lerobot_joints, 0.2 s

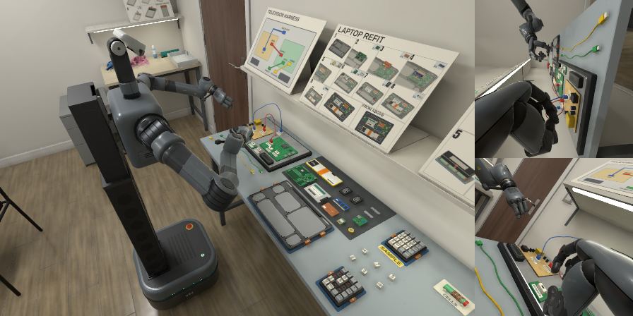R joints 27 67 -62 126 -11 -23 75, 502 -43 105, 35 36 -86, 67 55 50, 10, tips 17 28 108, 26 65 109, 6 44 75, -13 40 66. L joints 26 77 -47 82 -20 50 24, 603 297 114, 70 -32 -64, 26 95 -19, 0, tips 15 -44 107, 24 -49 108, 6 -44 71, -13 -41 63. Torso joints 630. Base. Camera -11 -1042 877, 33 71 -62, 89 -46 -6
{"right_j1.pos": 26.6, "right_j2.pos": 66.6, "right_j3.pos": -61.6, "right_j4.pos": 126.2, "right_j5.pos": -11.1, "right_j6.pos": -23.3, "right_j7.pos": 74.5, "right_grip.pos": 11, "right_thumb_x.pos": 17.2, "right_thumb_y.pos": 27.6, "right_thumb_z.pos": 107.6, "right_index_x.pos": 25.6, "right_index_y.pos": 64.9, "right_index_z.pos": 108.9, "right_middle_x.pos": 5.6, "right_middle_y.pos": 44.1, "right_middle_z.pos": 74.8, "right_ring_x.pos": -13.1, "right_ring_y.pos": 40.2, "right_ring_z.pos": 66.5, "left_j1.pos": 26.1, "left_j2.pos": 76.5, "left_j3.pos": -47.1, "left_j4.pos": 81.8, "left_j5.pos": -20.1, "left_j6.pos": 50.3, "left_j7.pos": 24.4, "left_grip.pos": 0, "left_thumb_x.pos": 14.5, "left_thumb_y.pos": -44.3, "left_thumb_z.pos": 106.6, "left_index_x.pos": 24.1, "left_index_y.pos": -48.8, "left_index_z.pos": 108.1, "left_middle_x.pos": 5.6, "left_middle_y.pos": -43.7, "left_middle_z.pos": 71.3, "left_ring_x.pos": -13.2, "left_ring_y.pos": -40.8, "left_ring_z.pos": 63.4, "t1.pos": 630.2, "forward.pos": 0.0, "left.pos": 0.0, "turn_left.pos": 0.0}

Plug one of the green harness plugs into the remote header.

{"right_j1.pos": 29.3, "right_j2.pos": 60.7, "right_j3.pos": -64.8, "right_j4.pos": 128.4, "right_j5.pos": -6.8, "right_j6.pos": -35.4, "right_j7.pos": 76.7, "right_grip.pos": 11, "right_thumb_x.pos": 17.4, "right_thumb_y.pos": 27.7, "right_thumb_z.pos": 107.3, "right_index_x.pos": 25.7, "right_index_y.pos": 64.9, "right_index_z.pos": 109.1, "right_middle_x.pos": 5.6, "right_middle_y.pos": 44.3, "right_middle_z.pos": 74.8, "right_ring_x.pos": -13.5, "right_ring_y.pos": 40.2, "right_ring_z.pos": 66.6, "left_j1.pos": 26.1, "left_j2.pos": 76.5, "left_j3.pos": -47.1, "left_j4.pos": 81.7, "left_j5.pos": -20.1, "left_j6.pos": 50.3, "left_j7.pos": 24.4, "left_grip.pos": 0, "left_thumb_x.pos": 18.1, "left_thumb_y.pos": -47.2, "left_thumb_z.pos": 105.1, "left_index_x.pos": 24.1, "left_index_y.pos": -45.8, "left_index_z.pos": 106.1, "left_middle_x.pos": 5.6, "left_middle_y.pos": -43.7, "left_middle_z.pos": 68.6, "left_ring_x.pos": -13.2, "left_ring_y.pos": -41.0, "left_ring_z.pos": 61.0, "t1.pos": 630.2, "forward.pos": 0.0, "left.pos": 0.0, "turn_left.pos": 0.0}
